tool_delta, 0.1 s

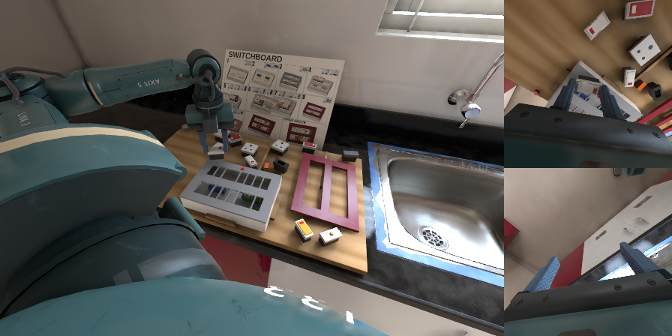R 635 164 -241, 0 100 0, -68 0 74, 110. L -101 349 450, 0 100 0, 99 0 12, 44. Base. Head 47 43. Camera 465, 0 69 73, 100 0 0

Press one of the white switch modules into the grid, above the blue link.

R500500500 L490495498500500457489 B500500500 E499500
